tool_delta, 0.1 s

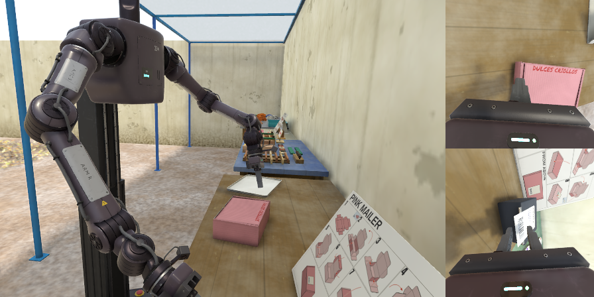R -9 436 448, 78 50 -37, 45 -87 -21, 30. L 171 385 1155, 17 93 -31, -29 -26 -92, 0. Base. Camera 520, 0 19 98, 100 -2 0

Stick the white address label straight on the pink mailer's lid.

R499505504500500500482 L500500500500500500501 B500500500
